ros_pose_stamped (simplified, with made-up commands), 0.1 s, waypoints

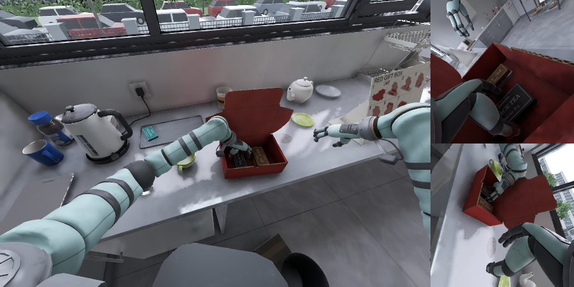R 524 -325 1002, 35 -15 -93, 40 91 1, 43, tips 12 11 105, 18 67 106, 3 68 105. L 519 -35 865, 0 0 -100, -25 97 0, 60, tips 13 -3 105, 18 -75 105, 3 -75 105. Base. Head 8 42. Camera 133 10 1383, 66 10 -75, 14 -99 -2
right_pose: {position: {x: 0.5238, y: -0.3255, z: 1.0021}, orientation: {x: 0.203, y: 0.960, z: -0.037, w: 0.189}}
right_gripper: {position: 0.0435}
right_thumb: {thumb_x: 0.0123, thumb_y: 0.0113, thumb_z: 0.1047}
right_index: {index_x: 0.0178, index_y: 0.0670, index_z: 0.1056}
right_middle: {middle_x: 0.0034, middle_y: 0.0678, middle_z: 0.1053}
left_pose: {position: {x: 0.5187, y: -0.0352, z: 0.8653}, orientation: {x: -0.128, y: 0.992, z: 0.001, w: 0.001}}
left_gripper: {position: 0.0600}
left_thumb: {thumb_x: 0.0128, thumb_y: -0.0028, thumb_z: 0.1046}
left_index: {index_x: 0.0179, index_y: -0.0752, index_z: 0.1054}
left_middle: {middle_x: 0.0034, middle_y: -0.0755, middle_z: 0.1050}
base: {forward: 0.0000, left: 0.0000, turn_left: 0.000}
head: {pan: 0.138, tilt: 0.733}

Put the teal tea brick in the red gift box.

right_pose: {position: {x: 0.5239, y: -0.3249, z: 1.0023}, orientation: {x: 0.199, y: 0.960, z: -0.037, w: 0.191}}
right_gripper: {position: 0.0438}
right_thumb: {thumb_x: 0.0124, thumb_y: 0.0111, thumb_z: 0.1047}
right_index: {index_x: 0.0177, index_y: 0.0672, index_z: 0.1056}
right_middle: {middle_x: 0.0034, middle_y: 0.0679, middle_z: 0.1053}
left_pose: {position: {x: 0.5178, y: -0.0190, z: 0.9284}, orientation: {x: -0.128, y: 0.992, z: 0.001, w: 0.001}}
left_gripper: {position: 0.0648}
left_thumb: {thumb_x: 0.0128, thumb_y: -0.0008, thumb_z: 0.1046}
left_index: {index_x: 0.0179, index_y: -0.0782, index_z: 0.1054}
left_middle: {middle_x: 0.0034, middle_y: -0.0785, middle_z: 0.1050}
base: {forward: 0.0002, left: 0.0003, turn_left: -0.001}
head: {pan: 0.135, tilt: 0.733}
